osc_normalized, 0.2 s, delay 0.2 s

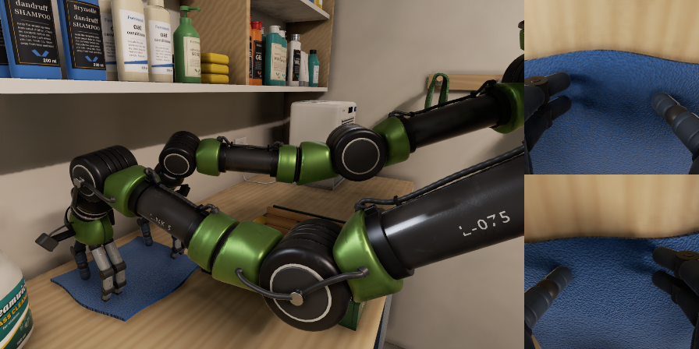R 783 74 27, 0 0 -100, -100 3 0, 71, tips 0 -45 146, 12 44 146, -12 44 146. L 788 236 28, 0 0 -100, 99 -12 0, 71, tips 0 45 145, 12 -44 147, -12 -44 147. Base. Camera 292 553 386, 43 -86 -27, -89 -45 2

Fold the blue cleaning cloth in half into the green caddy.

[0.003, -0.001, -0.014, 0.000, 0.000, 0.000, -0.14, 0.000, 0.000, 0.000, 0.000, 0.000, 0.000, 0.000, 0.000, 0.000, 0.001, 0.000, -0.010, 0.000, 0.000, 0.000, -0.14, 0.000, 0.000, 0.000, 0.000, 0.000, 0.000, 0.000, 0.000, 0.000, 0.000, 0.000, 0.000]
